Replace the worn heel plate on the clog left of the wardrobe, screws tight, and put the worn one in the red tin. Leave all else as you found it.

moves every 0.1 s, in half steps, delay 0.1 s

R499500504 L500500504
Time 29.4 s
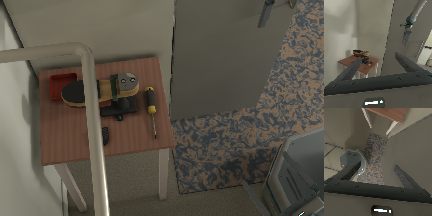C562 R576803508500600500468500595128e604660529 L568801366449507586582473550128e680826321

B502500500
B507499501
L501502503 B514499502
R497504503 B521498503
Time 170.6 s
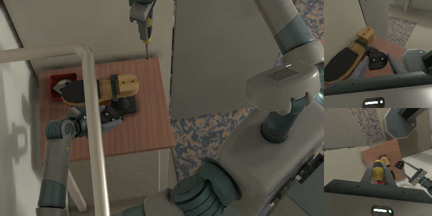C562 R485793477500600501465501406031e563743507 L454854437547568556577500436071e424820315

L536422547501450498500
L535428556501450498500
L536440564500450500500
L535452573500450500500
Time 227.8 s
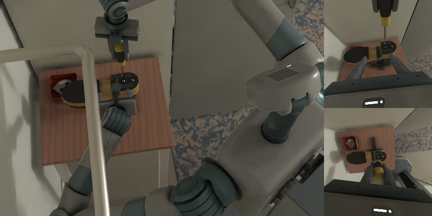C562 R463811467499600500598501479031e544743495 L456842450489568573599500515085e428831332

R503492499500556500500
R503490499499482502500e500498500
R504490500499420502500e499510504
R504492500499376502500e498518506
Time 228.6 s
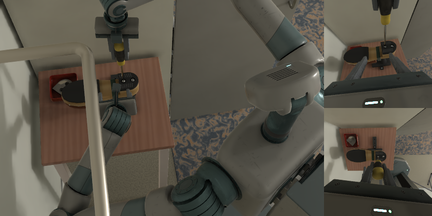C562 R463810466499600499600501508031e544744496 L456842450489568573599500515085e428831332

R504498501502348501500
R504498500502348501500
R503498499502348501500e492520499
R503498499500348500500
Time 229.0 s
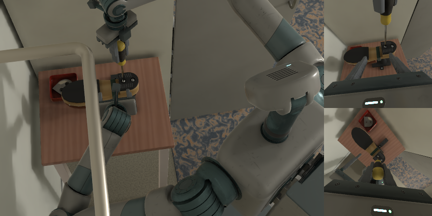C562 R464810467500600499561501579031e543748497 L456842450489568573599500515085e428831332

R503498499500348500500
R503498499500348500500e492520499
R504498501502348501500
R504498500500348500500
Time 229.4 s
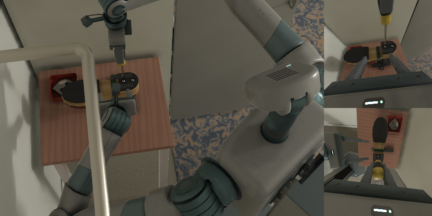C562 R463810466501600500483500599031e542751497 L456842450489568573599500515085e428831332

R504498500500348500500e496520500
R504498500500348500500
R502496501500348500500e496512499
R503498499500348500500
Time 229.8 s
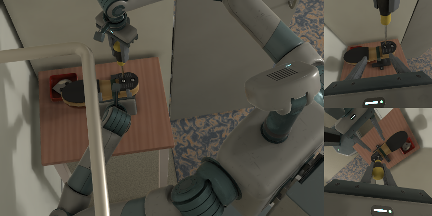C562 R464810467501600500416501554031e542754497 L456842450489568573599500515085e428831332

R503498499500348500500
R504498500499348502500e496512500
R504498500499348502500
R504498501499348502500
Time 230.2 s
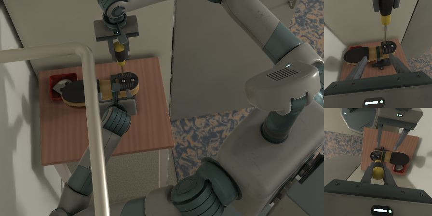C562 R463810466501600501403501475031e541756497 L456842450489568573599500515085e428831332

R503498499499354502500
R502504501500394500500
R503512499500446500500
R504512500500520500500e498502499
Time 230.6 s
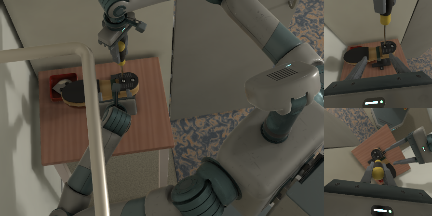C562 R463810467500600501449500414031e541758497 L456842450489568573599500515085e428831332

R504506500500582500500
R504506501500624500500
R504506501500644500500
R504506501500652500500e497492497
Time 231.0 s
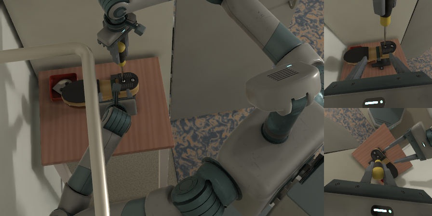C562 R464811466500600501429500429031e541758498 L456842450489568573599500515085e428831332

R504506501501654498500
R504506501501656498500
R504506501501656498500e499492497
R504506500501656498500
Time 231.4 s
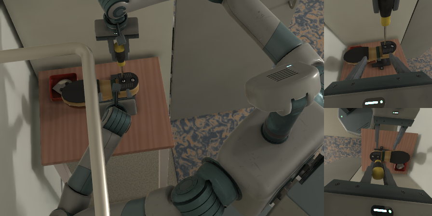C562 R463811466500600500400500503031e542756497 L456842450489568573599500515085e428831332

R504506500501654498500
R504506500501654498500e503492499
R504506500501654498500
R504506500498656499500e501486498
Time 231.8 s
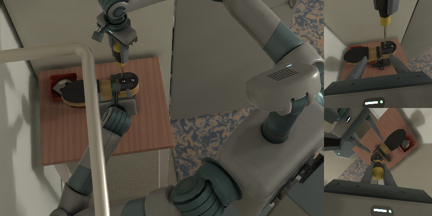C562 R463811466500600500435500576031e542755497 L456842450489568573599500515085e428831332

R504506500498656499500
R504506500498656499500
R504506500498654499500e501488498
R504506500498654499500
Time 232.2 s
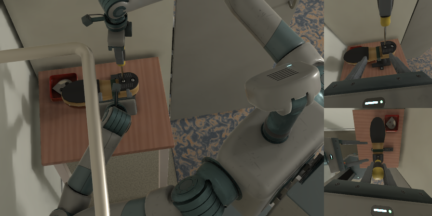C562 R463811466500600500513500599031e543752497 L456842450489568573599500515085e428831332

R504506500498654499500
R504506500498654499500e501484496
R503506499498656499500
R503506499498656499500
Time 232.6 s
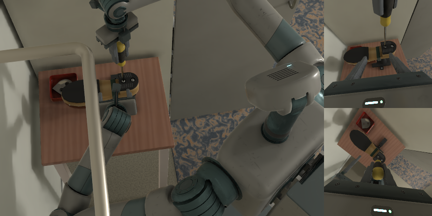C562 R463811466499600500581500558031e543749497 L456842450489568573599500515085e428831332

R503506499498656499500e500480494
R503506499498654499500
R504506500497646501500
R504498500499608502500
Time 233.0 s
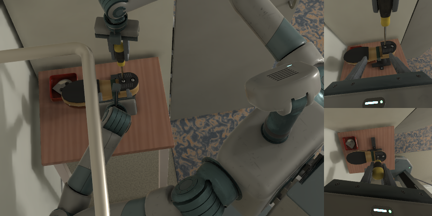C562 R463811467500600500598500478031e544745496 L456842450489568573599500515085e428831332

R503492499499556502500
R503490499500482500500e498502499
R503490499500420500500e496510500
R504492500500378500500e495518502
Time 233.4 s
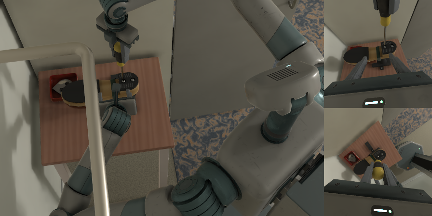C562 R463811466499600500581501442031e544743495 L456842450489568573599500515085e428831332

R504496500500366500500e494524504
R504496501500398500500
R504498501500440500500
hold
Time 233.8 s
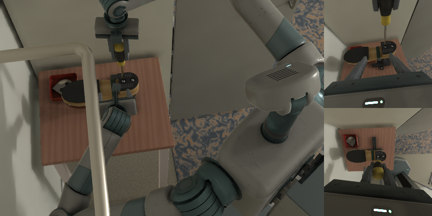C562 R463810466499600500600501502031e544746496 L456842450489568573599500515085e428831332

hold
hold
hold
R503496499500452500500
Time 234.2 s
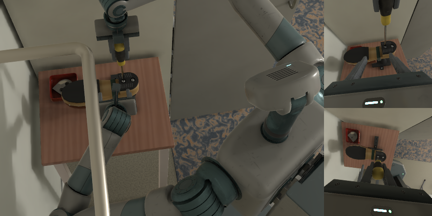C562 R463810466500600500599500513031e544746496 L456842450489568573599500515085e428831332

R503498499500406500500
R503498499500368500500e494520500
R503498499500356500500
R504496500500350500500
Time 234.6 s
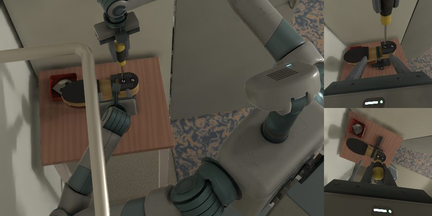C562 R463810466500600499587500549031e543748497 L456842450489568573599500515085e428831332

R504498500500350500500
R504498500500348500500e494518500
R504498501502348501500
R503496499499348502500
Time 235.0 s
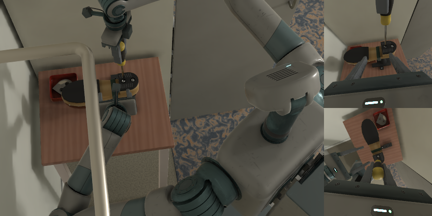C562 R464810466501600499524500597031e542752497 L456842450489568573599500515085e428831332

R503498499500348500500
R504498500500348500500e494518500
R504498501502348501500
R504498500499348502500
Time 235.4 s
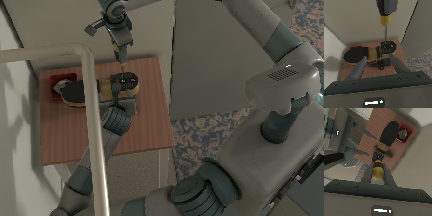C562 R463810466501600500445501583031e542754497 L456842450489568573599500515085e428831332

R504498500500348500500e499516502
R502498501500348500500
R502498501500348500500e498512499
R503498499500348500500
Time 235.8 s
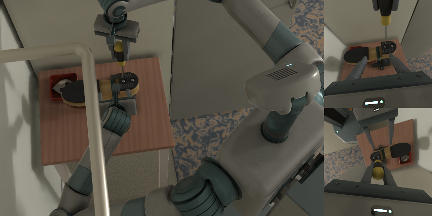C562 R464810467501600501401501516031e541756497 L456842450489568573599500515085e428831332

R503498499499348502500
R503496499499348502500e501512503
R504498500499356502500
R504506500500394500500
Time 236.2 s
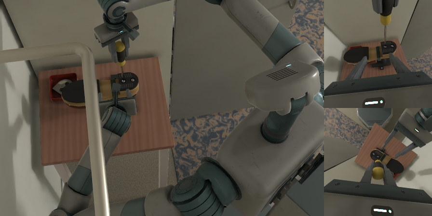C562 R463810466500600501422500438031e541758497 L456842450489568573599500515085e428831332

R504512500500446500500
R502512501500520500500
R504506501500582500500e497496497
R502506501500626500500
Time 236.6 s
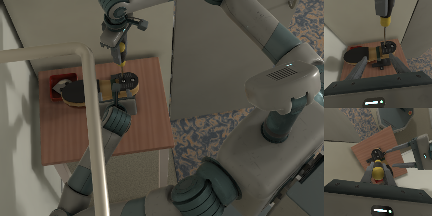C562 R463811466500600501453500412031e541760498 L456842450489568573599500515085e428831332

R502506501500644500500
R504506501500652500500
R504506501500654500500e498496499
R504506500500656500500
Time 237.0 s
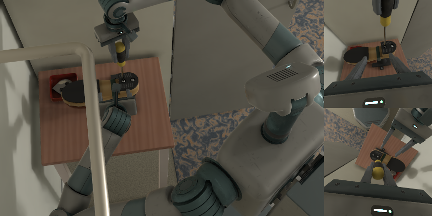C562 R463811466500600500407500463031e541758497 L456842450489568573599500515085e428831332

R504506500501654498500e499490497
R504506500501654498500
R504506501499654497500
R504506501499656497500e499492497
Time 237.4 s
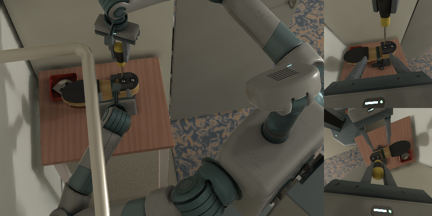C562 R463811466500600500410500543031e542756497 L456842450489568573599500515085e428831332

R504506501499656497500
R504506500499656497500
R504506500501654498500e503490499
R505506498501654498500
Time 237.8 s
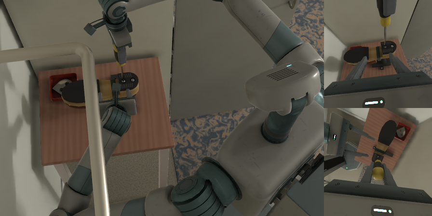C562 R463811467500600500471500596031e542755497 L456842450489568573599500515085e428831332

R504506500498654499500e503486499
R504506500498656499500
R504506500498656499500
R504506500498656499500e501488498
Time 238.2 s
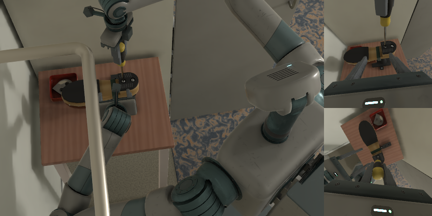C562 R463811467499600500551500586031e543752497 L456842450489568573599500515085e428831332

R503506499498654499500
R503506499498654499500e501482496
R503508499498648499500
R503506499498610499500
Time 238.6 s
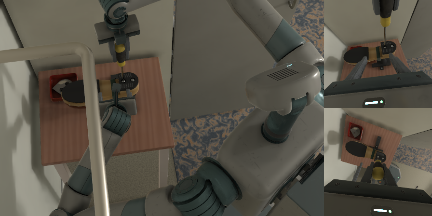C562 R463811467499600500598501520031e543749497 L456842450489568573599500515085e428831332

hold
hold
hold
hold
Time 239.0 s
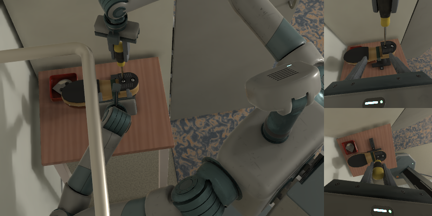C562 R463811467500600500597500474031e543747496 L456842450489568573599500515085e428831332

hold
R504506500499548502500
R504506500499586502500e501490498
R503498499499588502500
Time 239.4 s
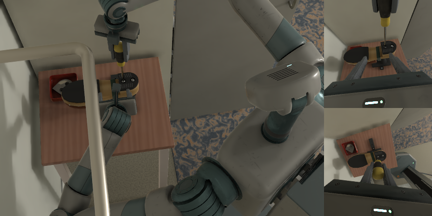C562 R463811467500600500595501469031e543747496 L456842450489568573599500515085e428831332

R503492499498550499500
R503490499500480500500
R503490499500418500500
R504492500500376500500e497520503
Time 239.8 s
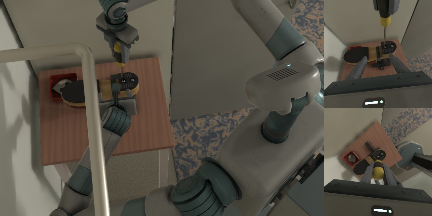C562 R463811466500600500581501441031e544745496 L456842450489568573599500515085e428831332

R504496500500358500500e495522502
R504496500500352500500
R504498501500348500500
R502498501500348500500
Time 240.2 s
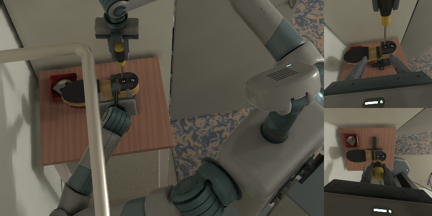C562 R463810466500600500600500508031e543747497 L456842450489568573599500515085e428831332

R504498500500348500500e495524502
R504498500500348500500
R504498500500348500500
R504498500500348500500e492514497
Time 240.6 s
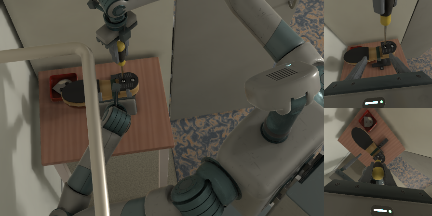C562 R463810466500600499561500579031e543751497 L456842450489568573599500515085e428831332

R503498499500348500500
R502498501502348501500
R503498499502348501500
R503498499500348500500e496514499
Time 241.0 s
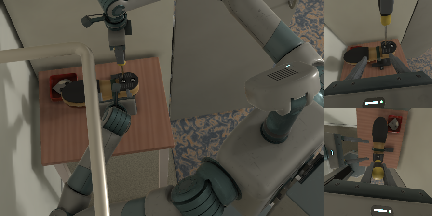C562 R463810467501600500483500599031e542754497 L456842450489568573599500515085e428831332

R504498500500348500500
R504498501500348500500
R504498500499348502500
R503498499499348502500e497514501
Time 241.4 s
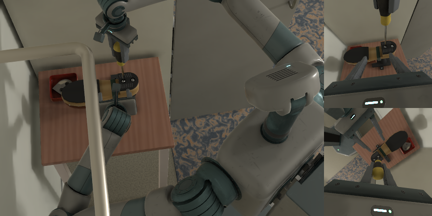C562 R464811467501600501416501554031e541756497 L456842450489568573599500515085e428831332

R503498499500348500500
R502496501500348500500
R503498499500346500500e496508499
R504498500500346500500
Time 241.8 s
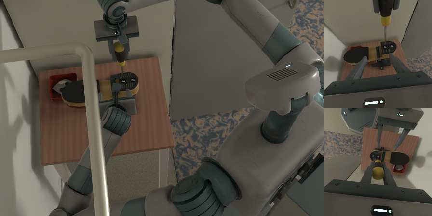C562 R463811466501600501403501475031e541758497 L456842450489568573599500515085e428831332

R504500500499354502500
R504506500499394502500
R504510501499446502500
R502510501500522500500
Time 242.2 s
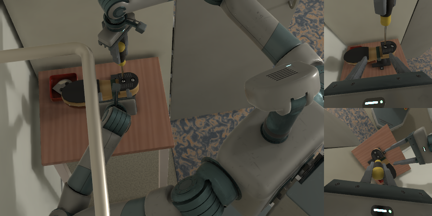C562 R464811466500600501449500414031e541760498 L456842450489568573599500515085e428831332

R502508501500584500500e498502499
R502508501500626500500e495494496
R502508501500644500500
R504506501500652500500
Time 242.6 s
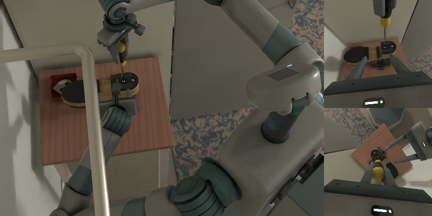C562 R463812466500600501429500430031e541760498 L456842450489568573599500515085e428831332

R504506501500654500500
R504506500501654498500e497492497
R504504500501654498500
R504506500501654498500
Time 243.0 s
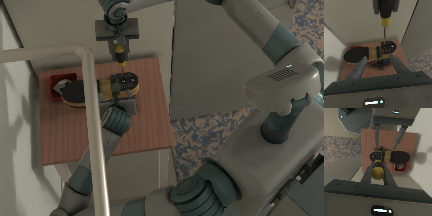C562 R463812466500600500400500504031e541759498 L456842450489568573599500515085e428831332

R504506500501654498500
R504506500498654499500e498496499
R504506500498654499500
R504506500498656499500
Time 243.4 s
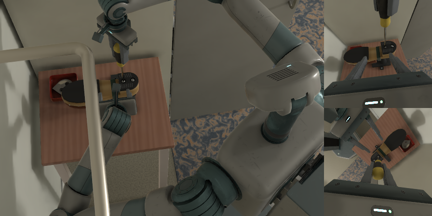C562 R463812466500600500435500576031e542757497 L456842450489568573599500515085e428831332

R504504500499656497500e501492498
R504504500499654497500
R504504500498654499500e501488498
R504504500498654499500
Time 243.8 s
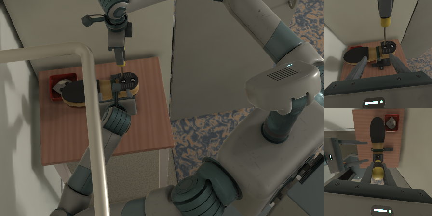C562 R463812466500600500513500599031e542755498 L456842450489568573599500515085e428831332

R504506500498654499500e503488499
R503504499498654499500
R503504499498654499500e501484496
R503504499498656499500
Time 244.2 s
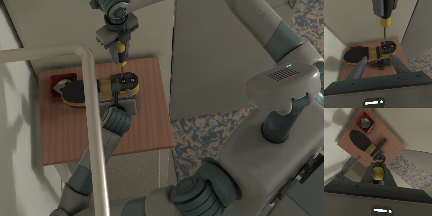C562 R463812467499600500582501558031e543752497 L456842450489568573599500515085e428831332

R503504499498648499500
R503504499498608499500
R503504499498564499500
hold
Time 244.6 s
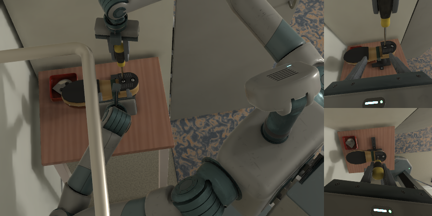C562 R463812467500600500599500484031e543749497 L456842450489568573599500515085e428831332

hold
hold
hold
R504506500499546502500e502494501
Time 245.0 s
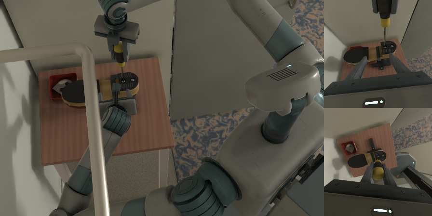C562 R463812467500600500596500473031e543749497 L456842450489568573599500515085e428831332

R504504500499586502500
R504498500499586502500
R503490499500548500500
R503488499500478500500
